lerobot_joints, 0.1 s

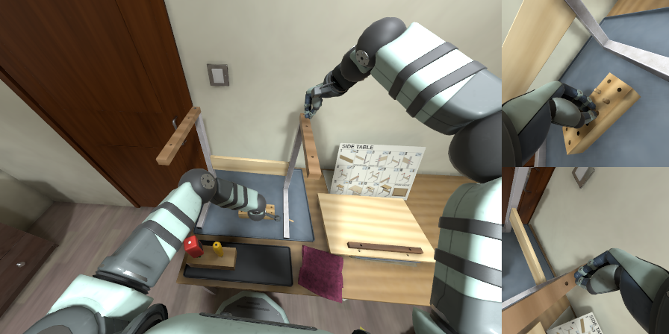R joints 128 18 66 57 63 -24 -63, 641 -135 530, 0 0 -100, 93 36 0, 0, tips 12 35 103, 20 41 105, 5 43 105, -8 35 50. L joints 86 -6 42 75 40 31 -3, 528 3 71, 1 -1 -100, -100 -2 -1, 0, tips 13 -33 104, 20 -45 105, 5 -45 105, -8 -36 48. Torso joints 831. Base. Head 6 48. Camera 135 6 822, 67 7 -74, 10 -100 0
{"right_j1.pos": 128.1, "right_j2.pos": 18.0, "right_j3.pos": 66.4, "right_j4.pos": 57.0, "right_j5.pos": 62.9, "right_j6.pos": -23.7, "right_j7.pos": -63.2, "right_grip.pos": 0, "right_thumb_x.pos": 11.7, "right_thumb_y.pos": 35.4, "right_thumb_z.pos": 103.3, "right_index_x.pos": 19.5, "right_index_y.pos": 41.1, "right_index_z.pos": 105.0, "right_middle_x.pos": 4.8, "right_middle_y.pos": 42.8, "right_middle_z.pos": 104.9, "right_ring_x.pos": -8.5, "right_ring_y.pos": 34.8, "right_ring_z.pos": 50.4, "left_j1.pos": 85.8, "left_j2.pos": -6.0, "left_j3.pos": 41.7, "left_j4.pos": 75.2, "left_j5.pos": 40.0, "left_j6.pos": 30.7, "left_j7.pos": -3.0, "left_grip.pos": 0, "left_thumb_x.pos": 13.0, "left_thumb_y.pos": -32.6, "left_thumb_z.pos": 104.0, "left_index_x.pos": 20.2, "left_index_y.pos": -45.3, "left_index_z.pos": 105.0, "left_middle_x.pos": 5.5, "left_middle_y.pos": -44.8, "left_middle_z.pos": 104.9, "left_ring_x.pos": -8.3, "left_ring_y.pos": -35.6, "left_ring_z.pos": 48.0, "t1.pos": 830.5, "forward.pos": 0.0, "left.pos": 0.0, "turn_left.pos": 0.0, "pan.pos": 5.5, "tilt.pos": 47.8}

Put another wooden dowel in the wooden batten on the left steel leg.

{"right_j1.pos": 128.2, "right_j2.pos": 18.0, "right_j3.pos": 66.3, "right_j4.pos": 57.0, "right_j5.pos": 63.0, "right_j6.pos": -23.8, "right_j7.pos": -63.3, "right_grip.pos": 0, "right_thumb_x.pos": 12.6, "right_thumb_y.pos": 36.6, "right_thumb_z.pos": 103.0, "right_index_x.pos": 19.2, "right_index_y.pos": 39.8, "right_index_z.pos": 104.6, "right_middle_x.pos": 4.8, "right_middle_y.pos": 41.7, "right_middle_z.pos": 104.4, "right_ring_x.pos": -8.5, "right_ring_y.pos": 34.8, "right_ring_z.pos": 50.5, "left_j1.pos": 87.5, "left_j2.pos": -4.9, "left_j3.pos": 43.6, "left_j4.pos": 77.6, "left_j5.pos": 42.0, "left_j6.pos": 31.0, "left_j7.pos": -2.8, "left_grip.pos": 0, "left_thumb_x.pos": 13.0, "left_thumb_y.pos": -35.2, "left_thumb_z.pos": 102.9, "left_index_x.pos": 19.0, "left_index_y.pos": -42.7, "left_index_z.pos": 103.8, "left_middle_x.pos": 5.4, "left_middle_y.pos": -43.4, "left_middle_z.pos": 103.9, "left_ring_x.pos": -8.3, "left_ring_y.pos": -35.6, "left_ring_z.pos": 49.0, "t1.pos": 830.1, "forward.pos": 0.1, "left.pos": 0.0, "turn_left.pos": 0.0, "pan.pos": 5.5, "tilt.pos": 47.8}
